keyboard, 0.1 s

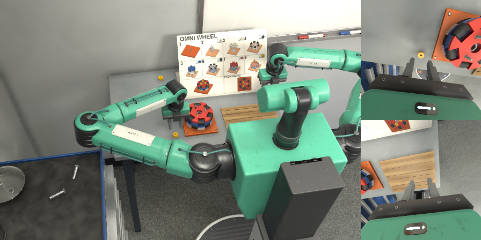R 390 1206 1191, 0 100 1, 99 0 16, 35. L -11 1287 1063, 0 100 -1, 99 0 16, 35. Base. Camera 1362, 1 76 65, 100 -1 0

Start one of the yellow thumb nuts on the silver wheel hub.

L> f10 x2
